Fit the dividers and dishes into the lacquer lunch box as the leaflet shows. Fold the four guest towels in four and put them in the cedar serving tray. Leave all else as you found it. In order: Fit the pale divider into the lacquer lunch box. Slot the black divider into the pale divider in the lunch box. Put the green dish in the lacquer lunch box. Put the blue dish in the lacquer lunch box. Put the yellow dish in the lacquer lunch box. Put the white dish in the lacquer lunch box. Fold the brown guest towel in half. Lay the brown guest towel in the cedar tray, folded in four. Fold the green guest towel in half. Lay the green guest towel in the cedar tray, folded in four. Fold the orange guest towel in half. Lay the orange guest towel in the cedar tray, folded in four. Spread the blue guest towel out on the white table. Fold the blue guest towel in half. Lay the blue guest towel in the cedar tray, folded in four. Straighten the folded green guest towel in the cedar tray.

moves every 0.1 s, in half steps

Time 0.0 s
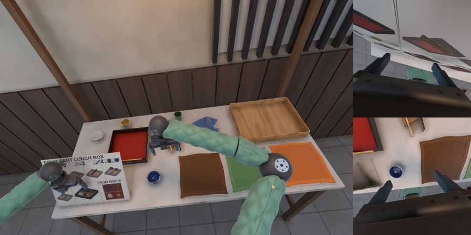C548 R461714383500600500598500517110e577679335 L337740347500600500599500517110e254702253

R502498497 L501496498
R501494498 L501494498
R503488500e492496507 L501488498e504494511
R503480500e493488505 L502480497e504486511
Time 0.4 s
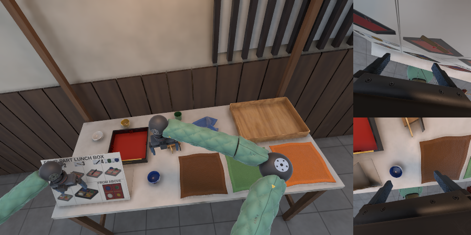C548 R462713384500600500599500517110e577678335 L337739347500600500599500517110e254702253

R502472497e493478505 L502472497e504476511
R502464497e492472507 L502464497e504472511
R502456497e492466507 L503456500e504464511
R501452498e492466507 L503450500e504464511
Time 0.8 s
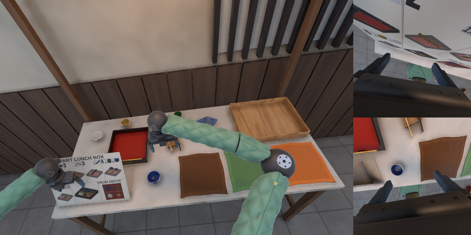C548 R462705383500600500599500517110e577671335 L337731347500600500599500517110e254695253

R501452498e492466507 L501450498e504464511
R501458498e492466507 L501456498e504464511
R502460497e492466507 L501460498e504464511
R504460498e492468507 L502460497e504466511
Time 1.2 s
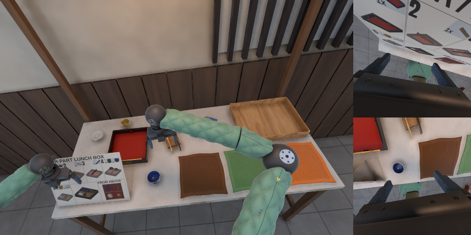C548 R461696383501600500599499517110e577663335 L337722347500600500599500517110e254686253

R504460498e492468507 L502458497e504466511
R501460498e492468507 L504460498e504466511
R501464498e492470507 L503464500e504468511
R501464498e492472507 L501462498e504470511
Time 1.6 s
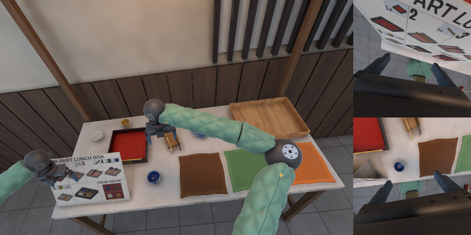C548 R461689384500600500599500517110e577655335 L337715347500600500599500517110e254679253

R502466497e494474508 L501464498e504472511
R502458497e494466508 L502458497e504464511
R504454498e492460507 L502454497e504458511
R504454498e492460507 L502454497e504460511
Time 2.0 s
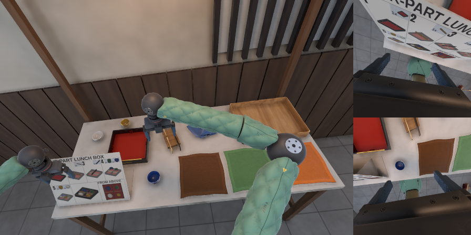C548 R462680383501600500599499517110e577647335 L337706347500600500599500517110e254670253

R502454497e492462507 L502454497e504460511
R501456498e491464508 L503454500e504460511
R501454498e491462508 L503454500e504460514
R501452498e492460507 L501452498e504458511
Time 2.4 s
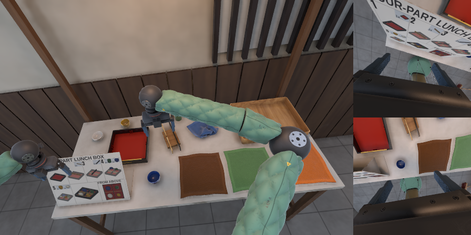C548 R461671384500600500599500517110e577638335 L337697347500600500599500517110e254661253

R502454497e492462507 L502454497e504460511
R502456497e492464507 L502454497e504462511
R504458498e492464507 L503456500e504462514
R504456498e492464507 L501454498e504462514
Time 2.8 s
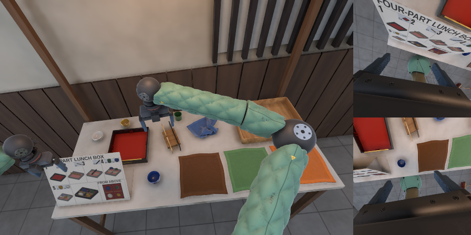C548 R462662383500600500599500517110e577629335 L337688347500600500599500517110e254652253

R502460497e492466507 L502458497e504464511
R501462498e491468508 L502462497e504466511
R501460498e491466508 L502460497e504466514
R502456497e491462508 L503454500e504462514
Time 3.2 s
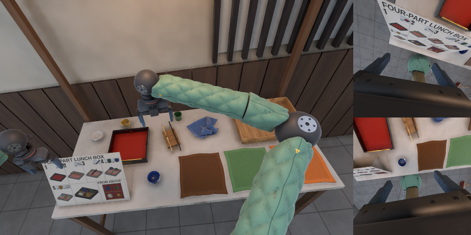C548 R461654384500600500599500517110e577621335 L337680347500600500599500517110e254644253

R502452497e492460507 L503450500e504458514
R504452498e492462507 L502452497e506458512
R504456498e491466508 L502458497e504462511
R504460498e491464508 L502460497e503462512
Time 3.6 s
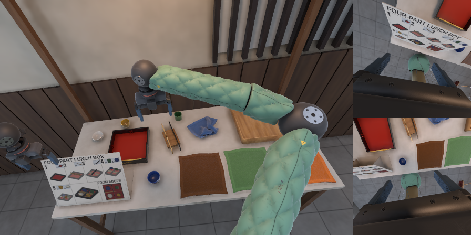C548 R462645383500600500599500517110e577611335 L337671347500600500599500517110e254635253

R501464498e492464507 L504462498e503462512
R501470498e492470507 L503470500e503468512
R502478497e491484508 L501478498e504482514
Re491494508 L501484498e503492512
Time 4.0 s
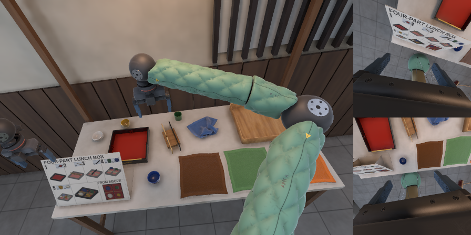C548 R461640383500600500599500517110e577604335 L337665347500600500599500517110e254628253

hold
hold
hold
R502494497 B501500500
B504500500
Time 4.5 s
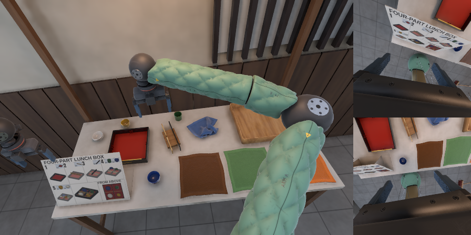C548 R461639384500600500599500517110e577604335 L337665347500600500599500517110e254627253

B508500500
L503498500 B513500500
B517500500
B520500500
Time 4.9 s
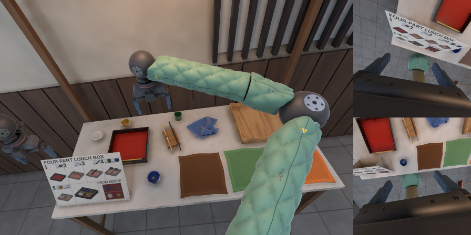C548 R461639388500600500599500517110e576604340 L336665352500600500599500517110e253627259

B524500500
B527500500
B530500499
B531500499
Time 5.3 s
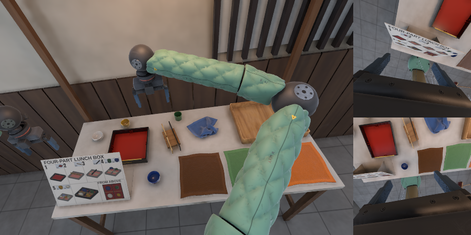C548 R459639399500600500599499517110e574604351 L334665363500600500599500517110e251627269

B532500500
B532500500
B532500500
B531500500
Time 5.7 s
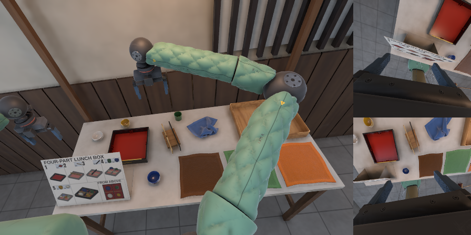C548 R457639413500600500599500517110e572604364 L332665377500600500599500517110e249627283

B529500500
B527500500
B524500500
B521500499
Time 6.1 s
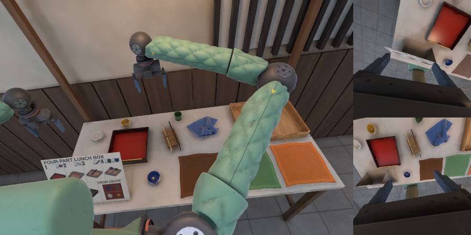C548 R455639424501600500599500517110e570604375 L330665388500600500599500517110e247627294

B517500499
B513500500
B508500500
B504500500
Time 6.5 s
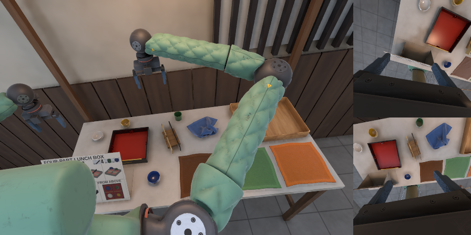C548 R454640430501600500599500517110e570604381 L329665394500600500599500517110e246627300

hold
hold
R503498500
hold
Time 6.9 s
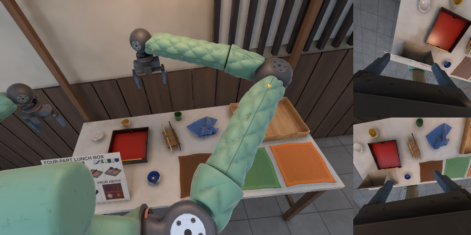C548 R454639430500600500599500517110e569604381 L329665394500600500599500517110e246627300

hold
hold
hold
hold
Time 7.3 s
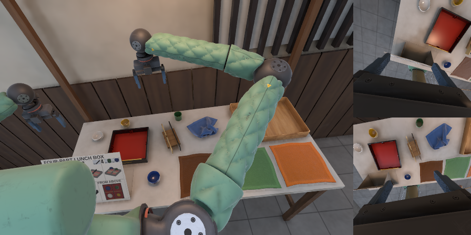C548 R454639430501600500599500517110e569604381 L329665394500600500599500517110e246627300

R503516500500498500495
R503540502500498500486
R502568507500496500500 L503498500
R503586510500496500490
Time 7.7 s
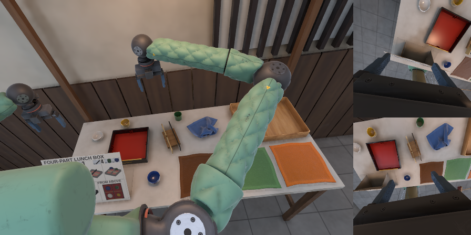C548 R454648431501600500598499519096e570608382 L329665394500600500599500517110e246627300

R503594510500494500500e496542512
R501592508502494501490e493542512
R501594508502494501500e493544512
R502590507500494500491e489546514
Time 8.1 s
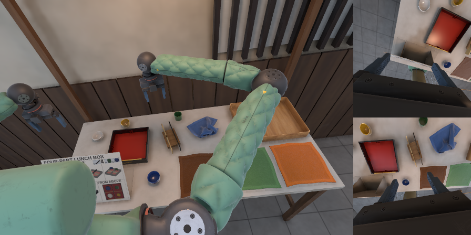C548 R454668434501600500597499523076e570616383 L329665394500600500599500517110e246627300

R503594510500496500500e489548514
R501592511502496501490e487542513
R503594510502494501500
R501590508500494500491
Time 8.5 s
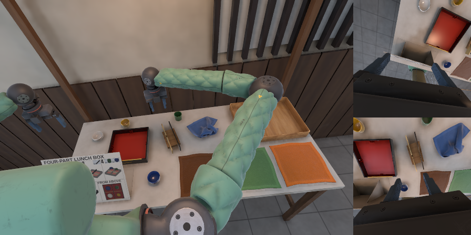C548 R454689436501600500596499526057e570625385 L329665394500600500599500517110e246628300

R501592508500494500500
R503592510502494501490
R503594510e483542512
R503592510500496503492
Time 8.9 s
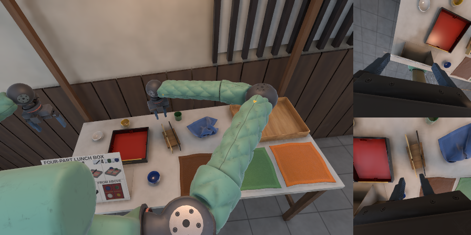C548 R454709439500600500595500530038e568634386 L329665394500600500599500517110e246628300

R501592508502494501500
R501594506500494500500
R500594503
R502594501
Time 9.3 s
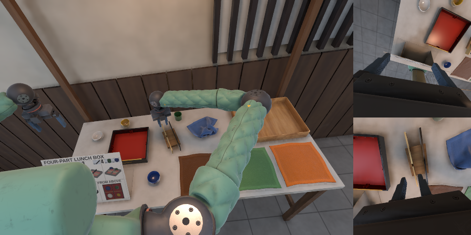C548 R453730441500600499594500533030e565644388 L329665394500600500599500517110e246628300

R503592500e475548509
R504588498502500501497e475540509
R502568497e479534507
R502546497
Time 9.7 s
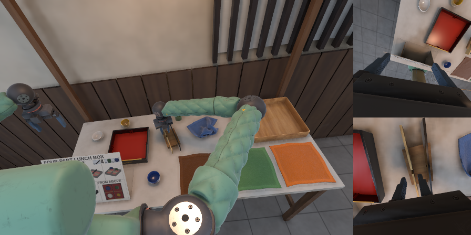C548 R453748441500600500594500534028e562651389 L329665394500600500599500517110e246627300

R501520498
hold
hold
hold
hold
